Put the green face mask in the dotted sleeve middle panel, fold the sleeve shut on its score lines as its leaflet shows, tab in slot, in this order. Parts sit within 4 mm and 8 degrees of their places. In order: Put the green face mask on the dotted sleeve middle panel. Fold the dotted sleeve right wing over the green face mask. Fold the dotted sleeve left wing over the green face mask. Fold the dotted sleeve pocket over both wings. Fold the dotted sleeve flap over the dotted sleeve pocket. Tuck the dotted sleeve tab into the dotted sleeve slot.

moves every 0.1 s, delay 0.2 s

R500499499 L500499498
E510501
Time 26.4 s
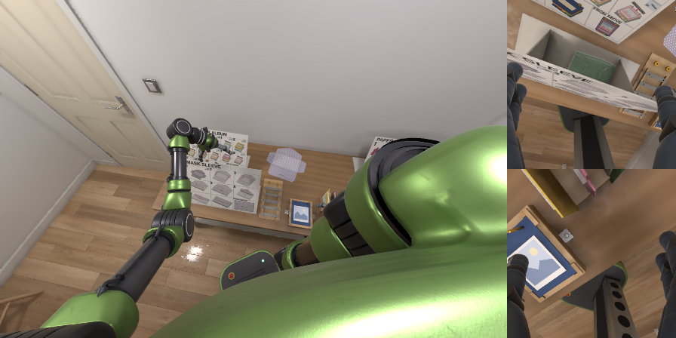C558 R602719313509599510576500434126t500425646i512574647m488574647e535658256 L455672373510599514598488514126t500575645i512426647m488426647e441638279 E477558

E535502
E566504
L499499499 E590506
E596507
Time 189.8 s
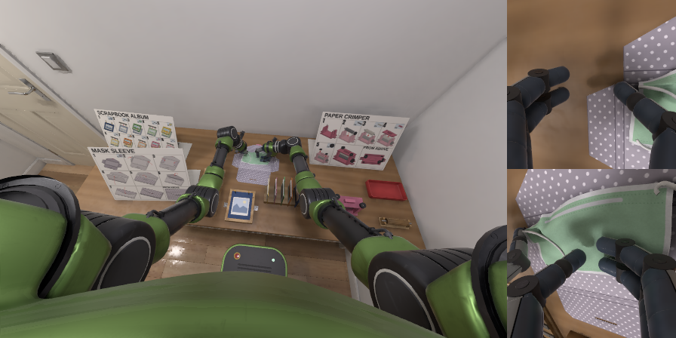C561 R511706388456589514585546474011t500486646i512513647m488514647e554636294 L475706402481589541591532474044t500531645i512470647m488470647e455641298 E506560

R484499502500498500500 L490501492
R487501502 L491501491
R489504500 L493502492
R492505500 L495503493
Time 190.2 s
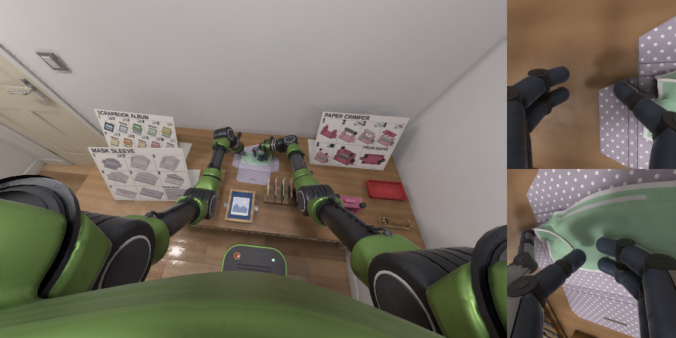C561 R506705390455589513585546476010t500486646i512513646m488513647e552634297 L472707400481589541591532474044t500531645i512470647m488470647e454642296 E506560

R495506499 L497504495
R498505499
hold
hold
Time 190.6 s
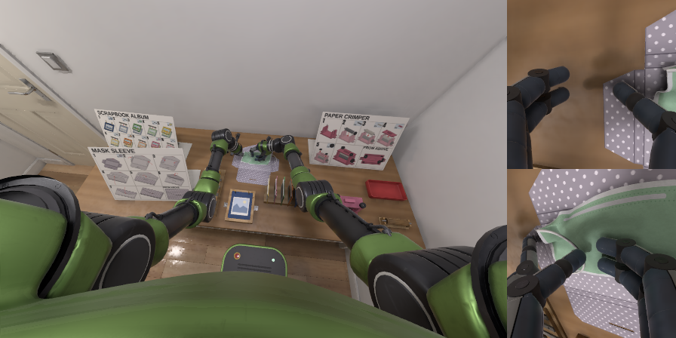C560 R503707390455589512585546476010t500486646i512513646m488513647e551632300 L470707398481589541591531474043t500530645i512470647m488470647e453643294 E506560

Lt500502501
hold
hold
R500501499502499506500
R501502498503499510500 Lt500503501
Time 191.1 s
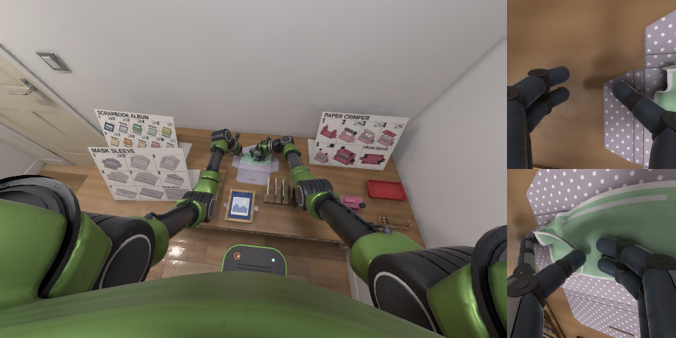C560 R503708390455589512585546476010t500486646i512513646m488513647e550631300 L470707398481589541591531474043t500530645i512470647m488470647e452643294 E506560

R501502496503499510500
R501500492502499507500 L499504498
R499500489501498503500i500500501m500501500
R498500488500498501500
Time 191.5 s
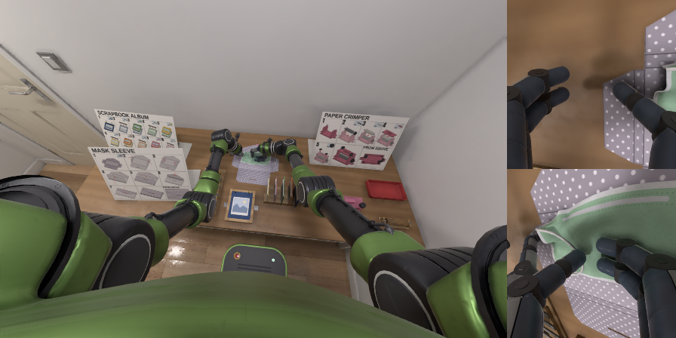C560 R500712387448584514581554478009t500486646i512513646m488512647e548633300 L466711396482589541591531474043t500530645i512470647m488470647e449647292 E506560

R498500488500498500500
R498500488500498500500m500502500 Lt500504501
R498499488500497500500
R498500489m500502500
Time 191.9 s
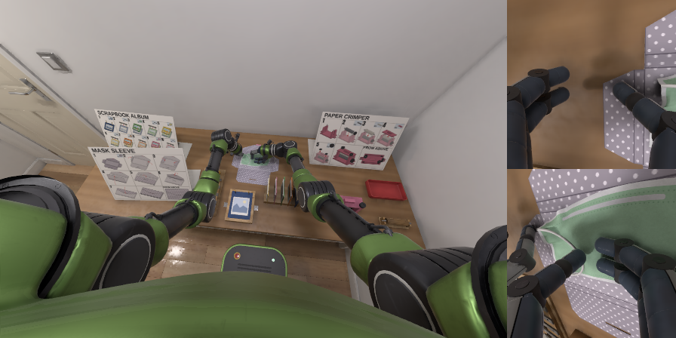C560 R499712384446583513581556480009t500486646i512512646m488512646e549636297 L466711396482589542591531474043t500530645i512470647m488470647e449647292 E506560

Ri500502501
R499500495m500502501
hold
Ri500503501
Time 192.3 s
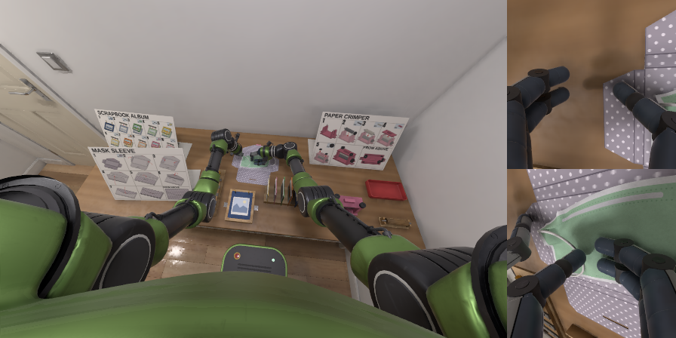C560 R499712381446583512581556482009t500486646i512512647m488512646e549639293 L466711396482589542591531474043t500530645i512470647m488470647e449647292 E506560

Lt500505502
Rm500503501
hold
Ri500503500 Lt500505501
R500497499i500504500
R501492500500500499500
R502486500500500498500i500503501
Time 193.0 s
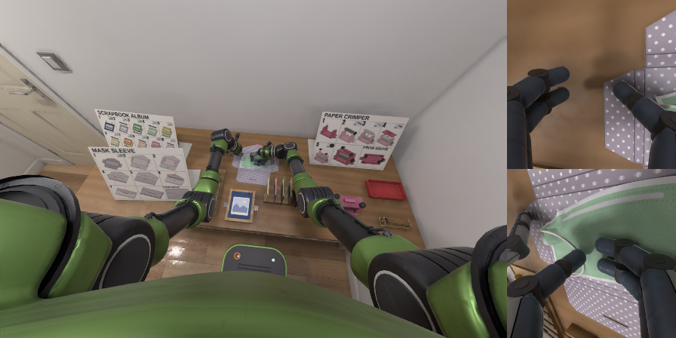C560 R499712381446583512581556482009t500486646i512512646m488513646e549639293 L466711396482589542591531474043t500531646i512470647m488470647e449647292 E506560

R503482500499500497500i500500501m500500501
R510482499499500496500i500498500m500499500
R521484498499501496500
R531486497499502495500m500498499 Lt500505500
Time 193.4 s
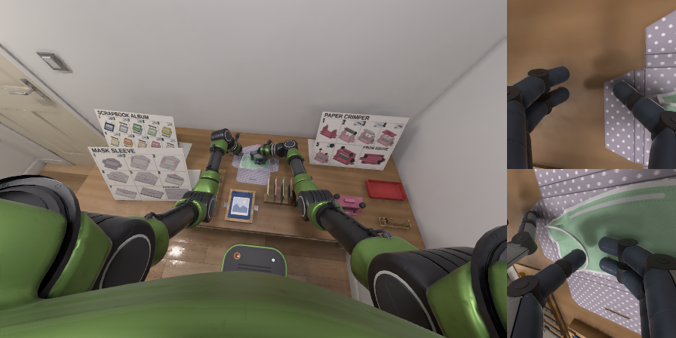C560 R500708381448584512582554482012t500486646i512515647m488515647e549641290 L466711396482589541591531474043t500531646i512470647m488470647e449647292 E506560

R538489496498503495500
R540490496499503494500
R541493496498503494500
R539495497499502495500 Lt500505501
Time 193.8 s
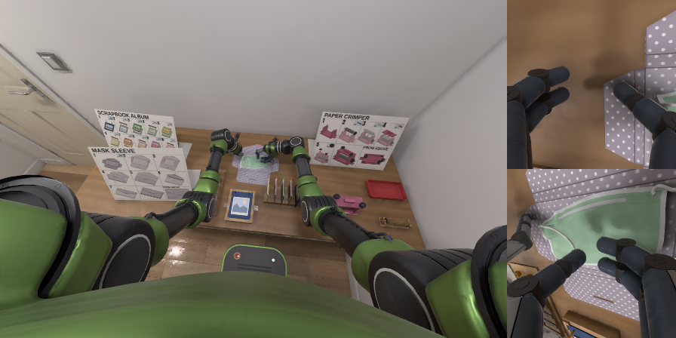C560 R509704380453587511585549479010t500486646i512514647m488513647e552644286 L466711396482589541591531474043t500531645i512470647m488470647e449647292 E506560

R536500497499502495500
R533505497499501496500
R531509497499500496500
R525509498499500497500
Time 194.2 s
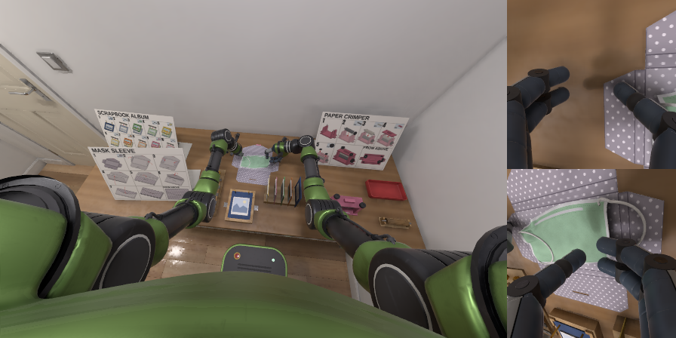C560 R522703379458590512587544477010t500486646i512514647m488513647e555645284 L466711396482589542591531474044t500531645i512470647m488470647e449647292 E506560

R515506499
hold
Lt500506502
R500499499
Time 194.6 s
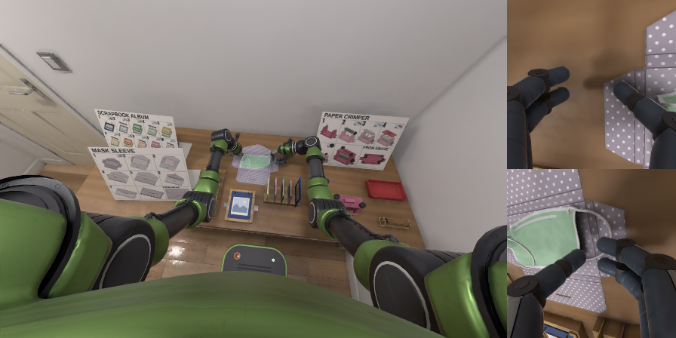C560 R529706379460591511588541476010t500486646i512514647m488513647e558645284 L466711396482589541591531474044t500531645i512470647m488470647e449647292 E506560

hold
R500500500
R502504501500498501500
R505508503500497502500
R506511504501496502500
R506512504501496502500
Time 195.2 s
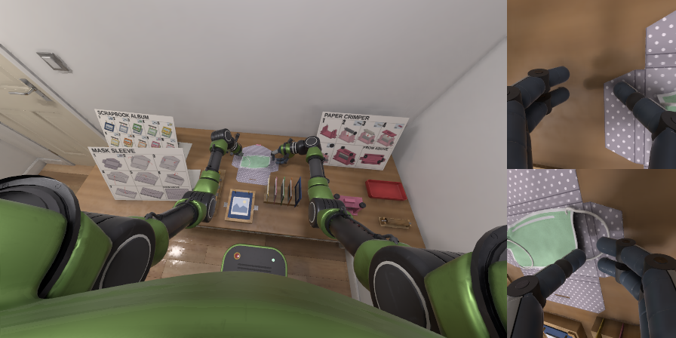C560 R530706379460591511588541476010t500486646i512514647m488513647e558645285 L466711396482589542591531474044t500531646i512470647m488470647e449647292 E506560

R504511502
R502509501
R500508500
R499506500
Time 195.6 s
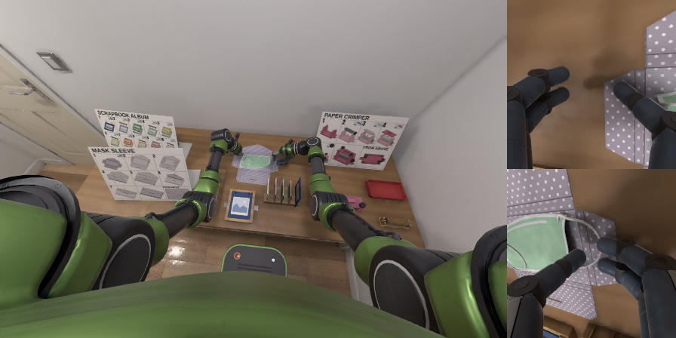C560 R532710380458590510588543480010t500486646i512514647m488513647e560641290 L466711396482589541591531474044t500531646i512470647m488470647e449647292 E506560

R498504500 Lt500506501
R496502500
R494501500
R494501500
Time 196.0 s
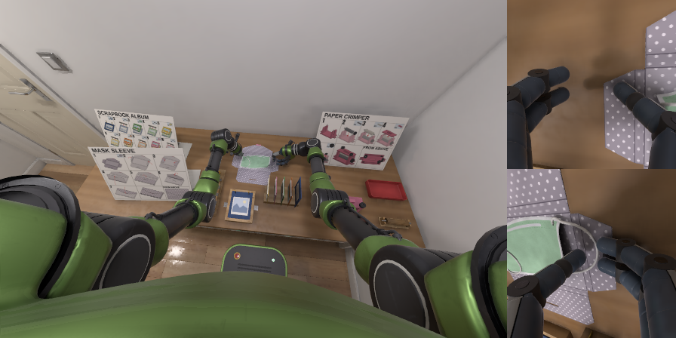C560 R532712380458590509588543481010t500486646i512514647m488513647e560640291 L466711396482589541591531474044t500531646i512470647m488470647e449647292 E506560

R494500500
hold
R496498499m500501500
R497496499
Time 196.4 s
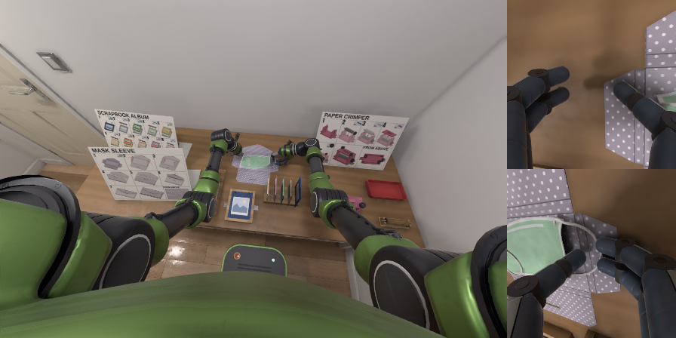C560 R530713381458590509588543481010t500486646i512513646m488512646e559640292 L466711396482589542591531474044t500531646i512470647m488470647e449647292 E506560

R497492499 Lt500506500
R497490500
R496489500
R494489500
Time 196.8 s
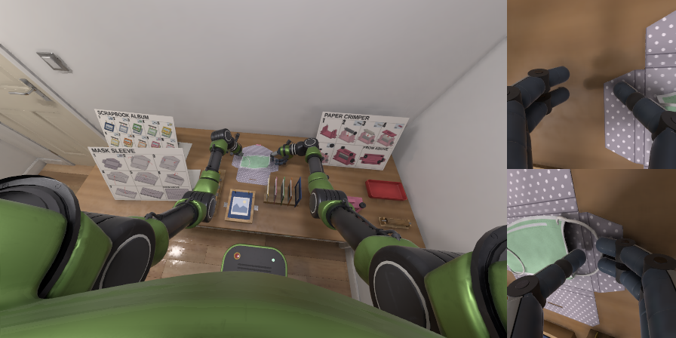C560 R529712381458590509588543481010t500486646i512513647m488513646e559640291 L466711396482589541591531474044t500531646i512470647m488470647e449647292 E506560

R493489501
R492490501
R494492500 Lt500505502
hold
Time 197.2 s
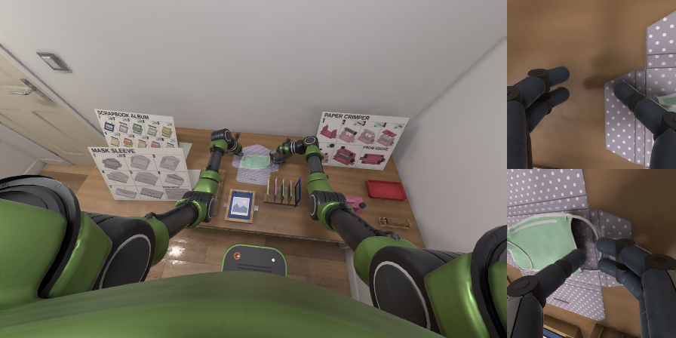C560 R527708381458590509588543481010t500486646i512513647m488513646e558641289 L466711396481589541591531474044t500531645i512470647m488470647e449647292 E506560

R498498499
hold
hold
Lt500506501
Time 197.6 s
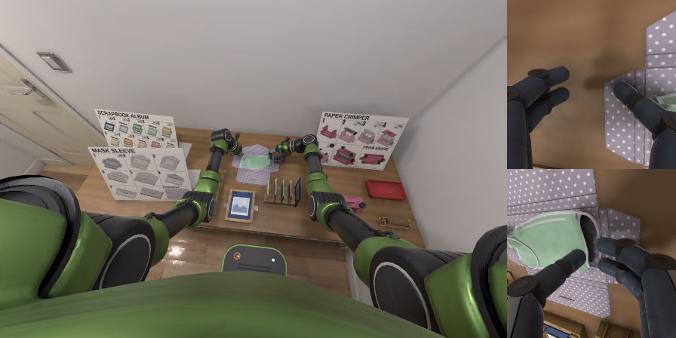C560 R526707381458590509588543481010t500486646i512513647m488513646e558642289 L466711396482589542591531474044t500531646i512470647m488470647e449647292 E506560

hold
hold
R500500500
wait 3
R496496500
R492493500
R488491500
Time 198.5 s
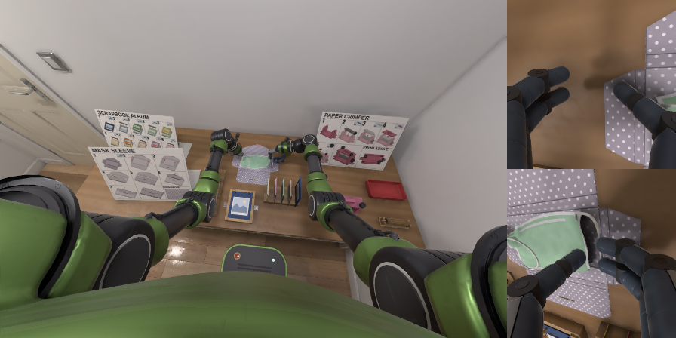C560 R526707381458590509588543481010t500486646i512513647m488513646e557641289 L466711396482589541591531474044t500531646i512470647m488470647e449647292 E506560

R485492499
R484494500
R483496500
R483499500
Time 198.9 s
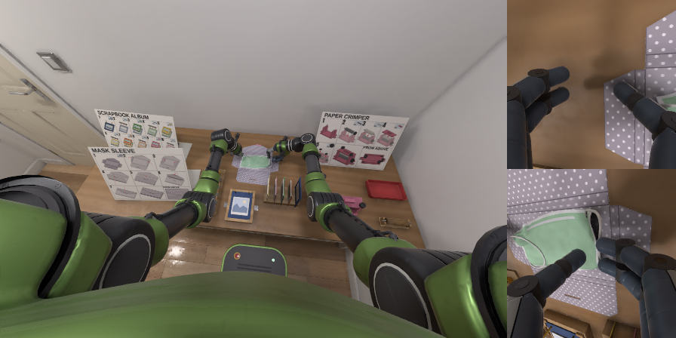C560 R523705382458590509588543481010t500486646i512513647m488513646e556642289 L466711396482589541591531474044t500531646i512470647m488470647e449647292 E506560

R482502500
R483505500
R484507501
R485509500
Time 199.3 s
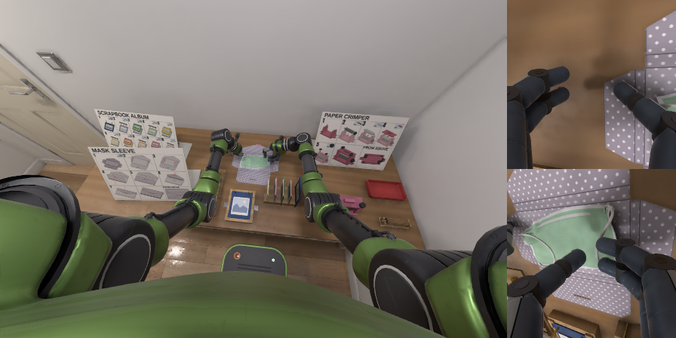C560 R517704382458590509588543481010t500486646i512513647m488513646e554642289 L466711396482589541591531474044t500531646i512470647m488470647e449647292 E506560

R487510500
hold
R495504500
hold
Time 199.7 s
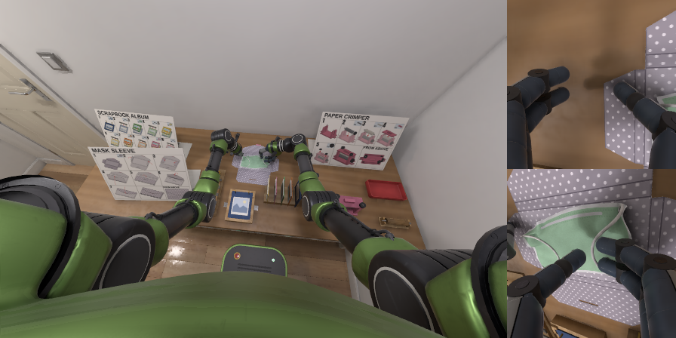C560 R513707382458590509588543481010t500486646i512513647m488513646e552641290 L466711396482589541591531474044t500531646i512470647m488470647e449647292 E506560

hold
R500499499
hold
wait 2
R496501500500500498500
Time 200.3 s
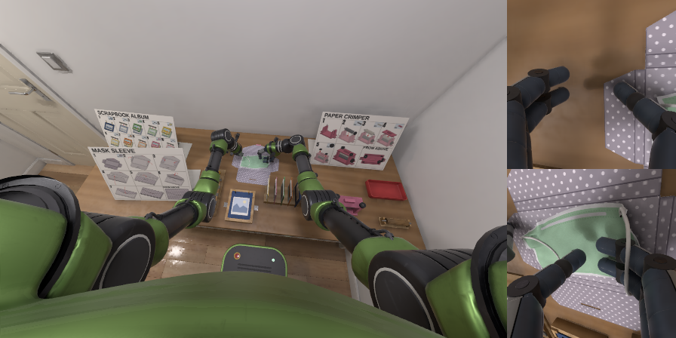C560 R511708382458590509588543481010t500486646i512513647m488513646e552641291 L466711396482589541591531474044t500531646i512470647m488470647e449647292 E506560

R491502500499500496500
R487503501499500495500
R486503501499500494500
R487504500499500494500
R488504500499500494500 L500503498
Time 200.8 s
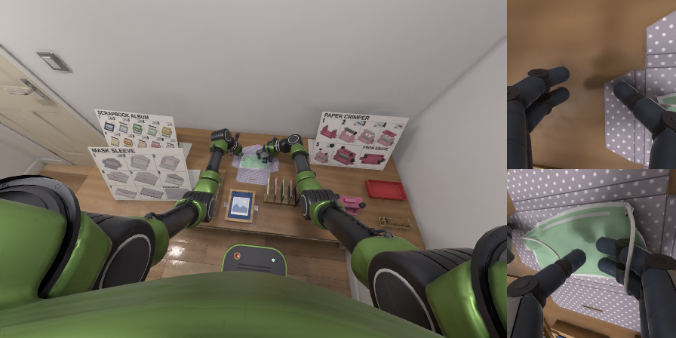C560 R509709383461592509589540480010t500486646i512513647m488513646e550640291 L466711396482589541591531474044t500531646i512470647m488470647e449647292 E506560

R491506499499500495500 L500499497
R493506499499500496500 L501494496
R495507499499500497500 L503489494500501501500
R497506499499500497500 L506486493500503499500t500503500
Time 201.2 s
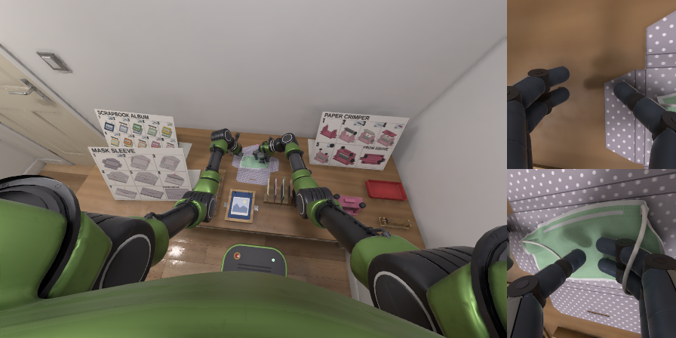C560 R506710383467594508592534480010t500486646i512513647m488513646e548639292 L466711396481589541591531474044t500532646i512470647m488470647e449647292 E506560

R498504498 L511488490501507497500t500497499
L515492487501510495500t500495499
L518496485502512494500
L518499485502512493500
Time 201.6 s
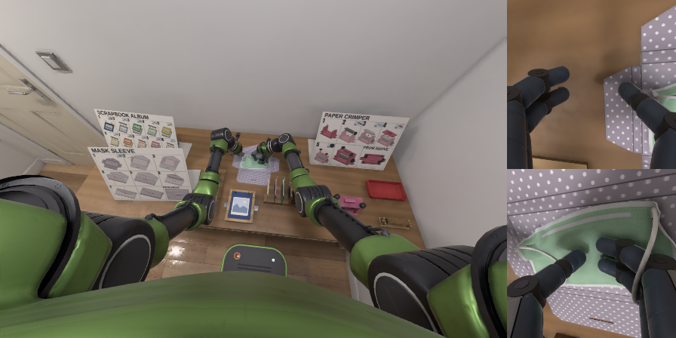C561 R508709385470595506593531480010t500486646i512513646m488513646e550634296 L471703396483589542591530471048t500536646i512470647m488470647e453644292 E506560

Rm500500501 L515503487501510494500
L512506491501508495500
L508510495
L504511498
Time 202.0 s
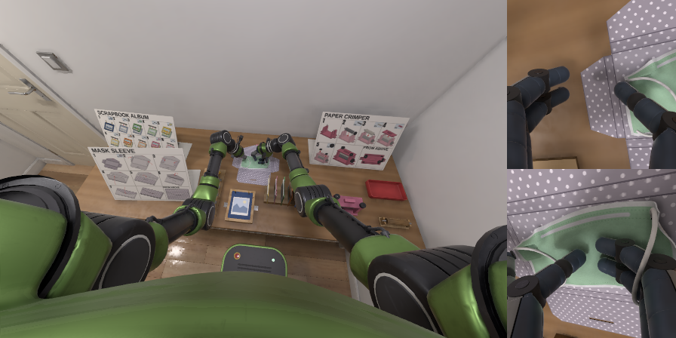C560 R508709385470595506593530480010t500486646i512513646m488513646e550634296 L477703392495589545588525460044t500532646i512470647m488470647e452646288 E506560

L502510501
L501507504
Ri500501501 L501505506
L501502508
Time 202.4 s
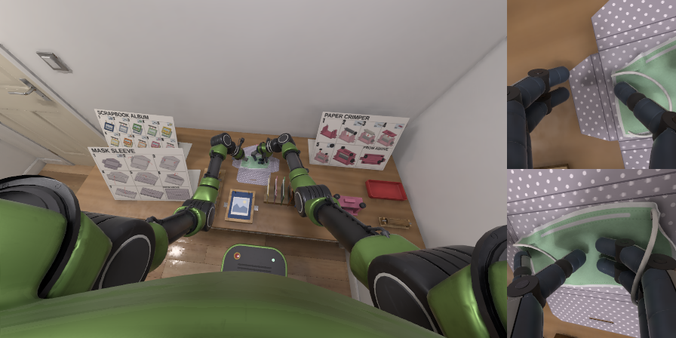C560 R508709385470595506593530480009t500486646i512512646m488512647e550634296 L479706391499589545587523457044t500532646i512470647m488470647e452647288 E506560

Rm500502501 L501500509
L500500509
L500500509
Ri500502501 L500500509
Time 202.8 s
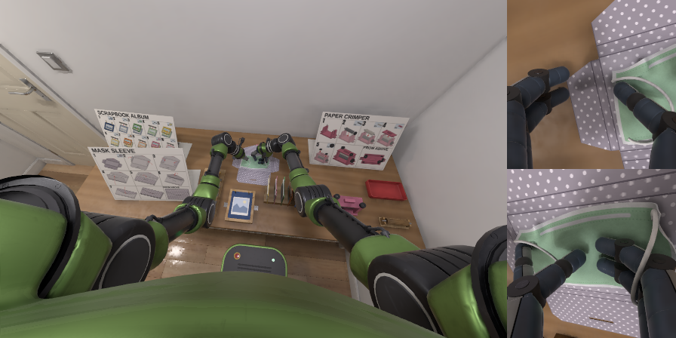C560 R504713383470595506593530480009t500486646i512512647m488512647e546638293 L476711391499589545587523457044t500531645i512470647m488470647e449649288 E506560

L501500510
L501500509
Rm500503500 L501500506
hold
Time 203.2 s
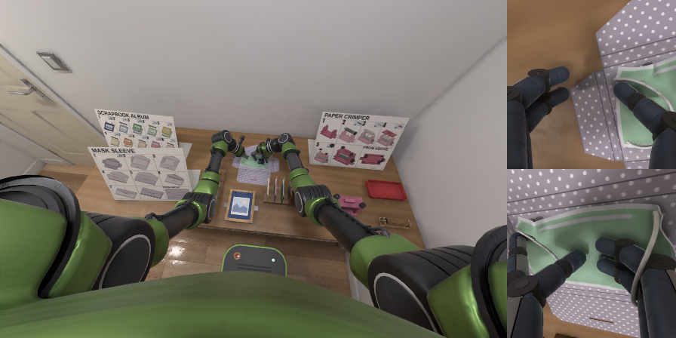C560 R504713383470595506593530480009t500486646i512512647m488512647e546638293 L476711394499589545587523457044t500531645i512470647m488470647e449647291 E506560

L500500501
hold
hold
hold
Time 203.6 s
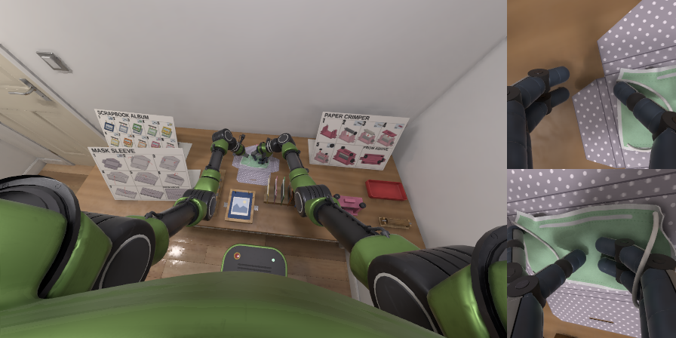C560 R508709385470595506593530480010t500486646i512512647m488513646e550634296 L479707399499589545587523457044t500531645i512470647m488470647e453643296 E506560

hold
R500499499501500499500t500492500i500512500m500510501 L500496499t500492500i500509500m500509500
R499498499502500498500t500483500i500523499m500521500 L500491497500500500500t500488500i500512500m500512500
R498497498503500495500t500483500i500527499m500525500 L499485495498499499500t500488500i500512500m500512500
R498496498504500492500i500524499m500524500 L498482493495497498500t500489500i500511500m500511500
R497496498505500490500i500518499m500519499 L496483492490493496500t500494498i500505498m500505498
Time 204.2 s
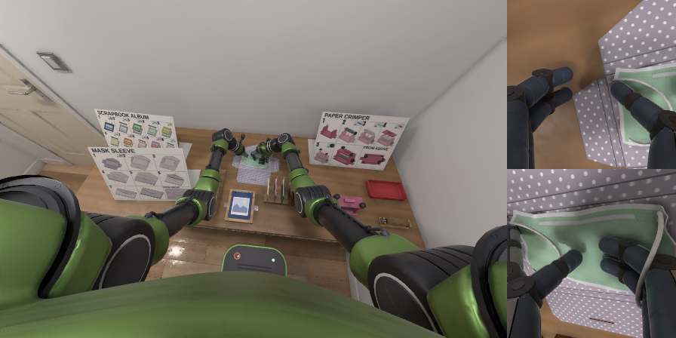C560 R507708385471595507593530480022t500479646i512519646m488518646e550635296 L479707399499589545587523457032t500526645i512476647m488476647e453643295 E506560

R497497498506501488500m500514500 L495485492485490494500t500498500i500503500m500503500
R495497498506501486500i500497501m500508500 L494488491482488493500t500496499i500504499m500504499
R494496499506502485500i500490502m500503501 L494490490480488493500t500489496i500509497m500509497
R493495499506502484500i500489502m500493501 L494490490480487493500t500499500i500501500m500501500
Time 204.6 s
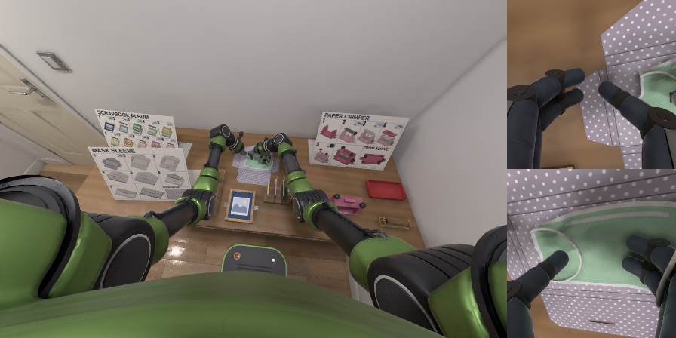C560 R503711383481597512596521481056t500468646i512543645m488540645e544641289 L475705394500593537590515460013t500516644i512485646m488485646e449646294 E506560

R494495500507503484500i500492501m500489501 L493490489479487492500t500494498i500505499m500505499
R495495500506503485500m500489501 L493490489480487492500t500506503i500496502m500496502
R495496500505503486500 L493491490481488493500t500499500i500501500m500501500
R495496500503502488500m500496500 L496493492486491495500t500504502i500497501m500497501
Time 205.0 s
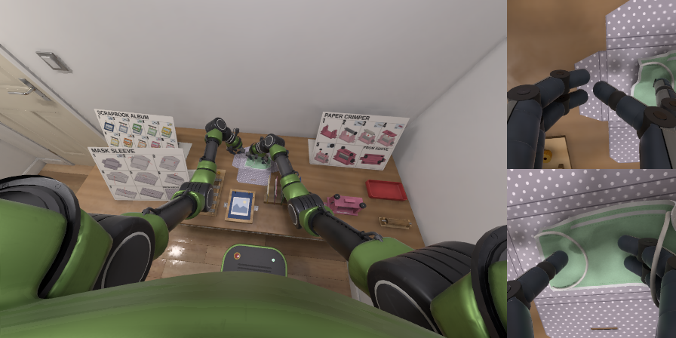C561 R505707385498598518598506480051t500467646i512533647m488538646e544639288 L476699393504599516596500472004t500511643i512490645m488490645e451639302 E506560

R496495500502502489500 Lm500498501
R497492500501502492500
R498489499 L500499498
R499486499500501497500
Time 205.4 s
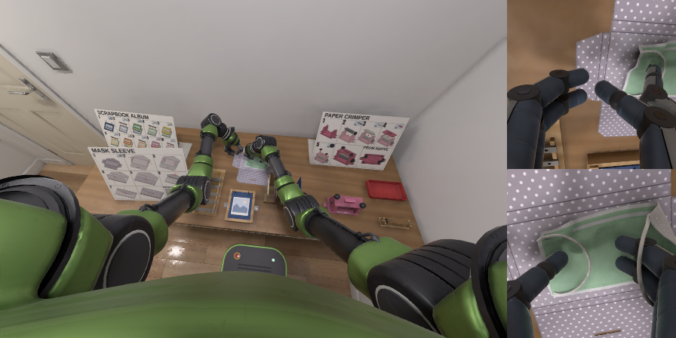C560 R504706386513597522597492477047t500467646i512531647m488532647e541639287 L475697390510599499598490484007t500513645i512488646m488488646e449636306 E506560

R501483499
R504481499
R505480499
R505485498
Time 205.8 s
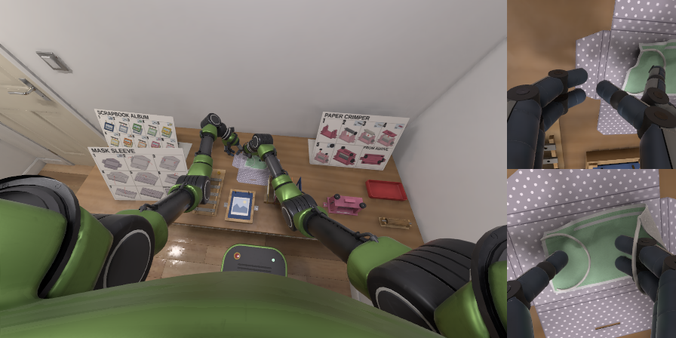C560 R504702386518596522596488476046t500467646i512531647m488531647e539639288 L475697390510599498598490484009t500514645i512488646m488488647e449636307 E506560

hold
hold
hold
hold
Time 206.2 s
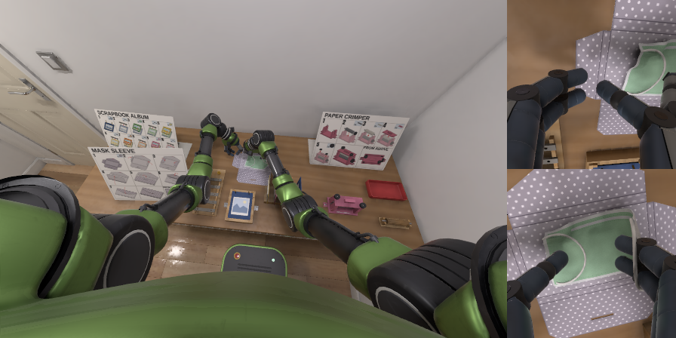C561 R505697386518596522596487476046t500467646i512531647m488531647e540639287 L475697390510599498598490484009t500514645i512488646m488488647e449636307 E506560

hold
L501499499
hold
R501499498
L501499498
hold
R501499499
L501499499
hold
R502500499t500492500i500508500m500508500 L501503498499500496500
R506501498499499501500t500484500i500516500m500516500 L501510497498500489500
R509503497t500482500i500518500m500518500 L501516496497500483500
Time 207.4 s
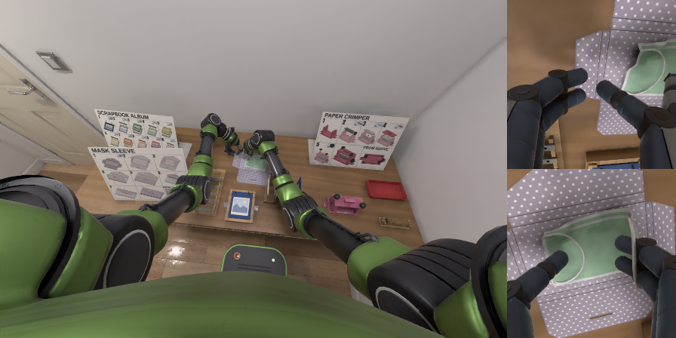C560 R505697386518596522596487476046t500467646i512531647m488531647e540639287 L475697390510599498598490484009t500514645i512488646m488488647e449636307 E506560

R510505497498499501500t500485499 L502520495497499479500
R509508498497499501500t500493499 L502519496498499481500
R508509499 L501517496498499485500
R507510499497500500500 L502513497499499491500
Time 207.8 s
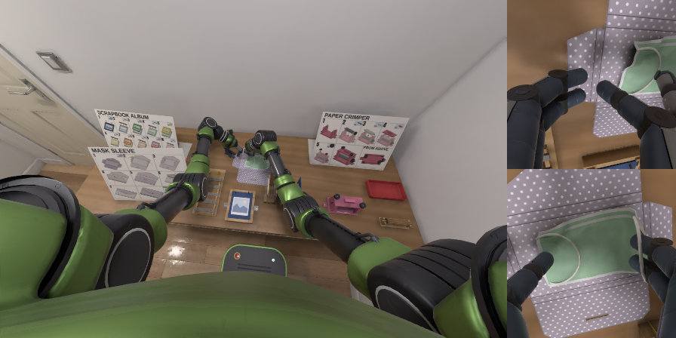C560 R507697385517596521596488477080t500450646i512548647m488548647e541640287 L476701389525597495595474485009t500514645i512488646m488487647e446634309 E506560

R507510498497500500500t500501500 L501511497499499495500
R506510498497500501500 L502509498500500497500
R505510499497500502500 L501509499500500497500
R503509500497500503500 L501507498
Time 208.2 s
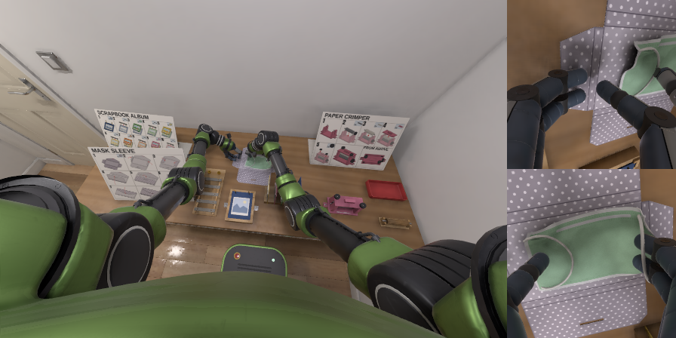C561 R509701385517597518597487478085t500448645i512550647m488550647e542639288 L476706388538592494591462486009t500514645i512488646m488487647e444631312 E506560

R502508500497500503500
R500506499498499503500
R499505499498499502500
R498504499498499502500 Li500498501m500498501
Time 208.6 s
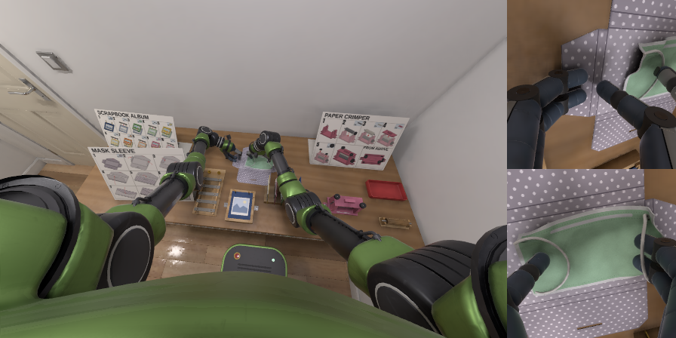C560 R510704385514598514597489478084t500448645i512550647m488550647e542638290 L476709388540591494590459486008t500514645i512488646m488488646e443628316 E506560

R498502500499500502500
R498501500499500502500 Lm500497501
hold
R500499499500500501500 Li500497501
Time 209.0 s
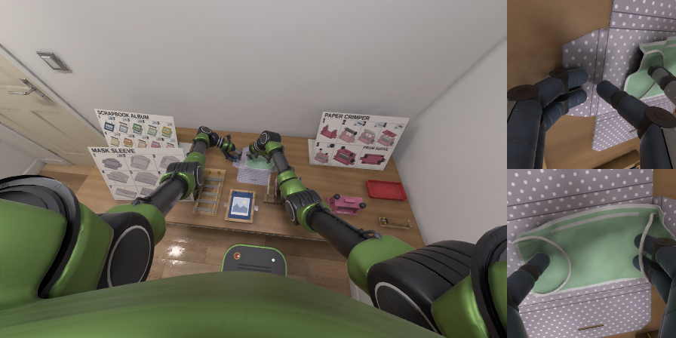C560 R510706385512599512597491479084t500448645i512550647m488550647e542637292 L476709388540591494590459486008t500514645i512488646m488489646e443628316 E506560

R501499499 Li500497502m500496502
hold
Li500496502
Lm500496501
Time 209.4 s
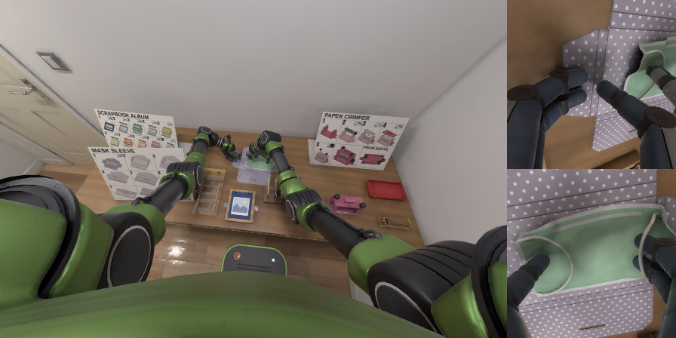C560 R509706385511599512597492479084t500448645i512550647m488550647e543637292 L476709388540591494590459486008t500514645i512488646m488488646e443628316 E506560

hold
Lm500495501
R501501500499500502500 Li500496502
R502503500497500504500 Li500495502m500495502
R504505501495499506500
R506506501493499507500
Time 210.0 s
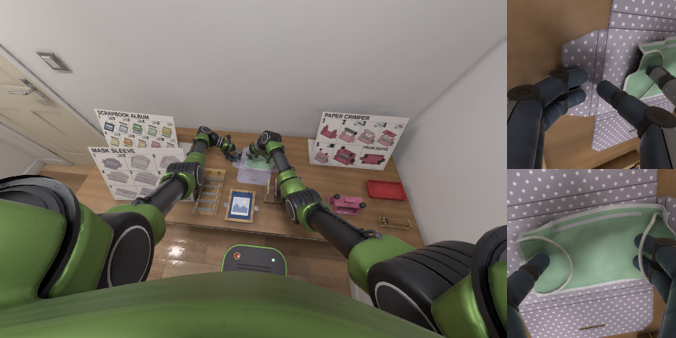C560 R506710383510599511598493479084t500448645i512550647m488550647e539640289 L473713386541591494590459486009t500514645i512488646m488487646e439632313 E506560

R507504501493499508500
R509502500494500508500
R511501499496500506500 Li500495502
R512500499497500505500 Lm500495502
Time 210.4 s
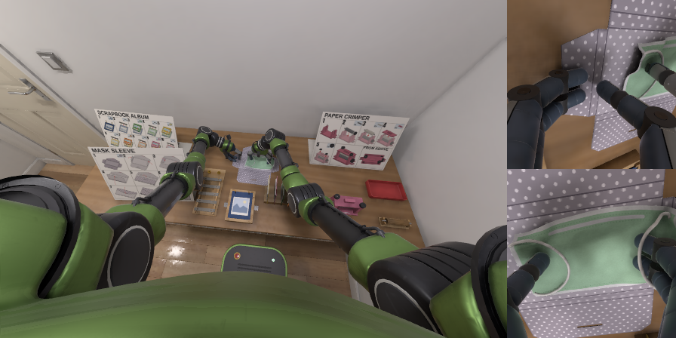C560 R507712383502600504598499480084t500448645i512550647m488550647e540637294 L473712386541591494590459486009t500514645i512488647m488487646e439632313 E506560

R512499499 Li500494502
R511499499
R507499498
hold
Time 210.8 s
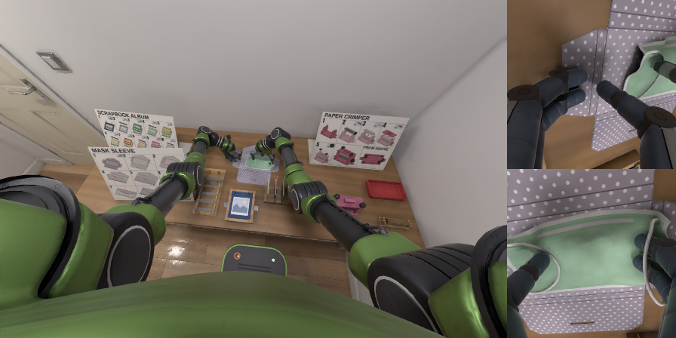C560 R511712383497600501598503480084t500448645i512550647m488550647e543636296 L473712386541591494590459486009t500514645i512488647m488487646e439632313 E506560

hold
hold
hold
R500496499501500505500t500505500i500496500m500496500 Li500494501
R500493499502500509500t500513500i500489500m500488500
